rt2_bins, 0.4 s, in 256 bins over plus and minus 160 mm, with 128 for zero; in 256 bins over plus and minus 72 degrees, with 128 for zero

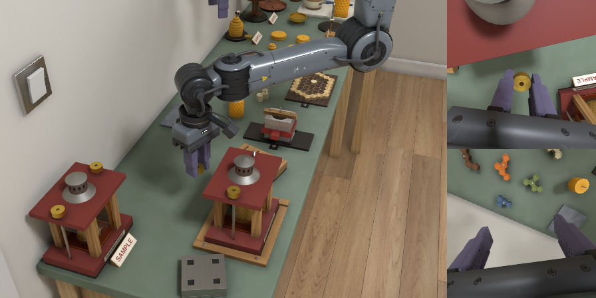R 218 -326 268, 0 0 -100, 0 100 0, 94. L 434 236 141, 1 1 -100, 87 50 1, 26. Base. Camera 639 1112 869, -23 -76 -60, -96 29 0

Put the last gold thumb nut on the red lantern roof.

0 128 128 128 128 128 128 0 75 127 160 128 128 183 209 128 128 128
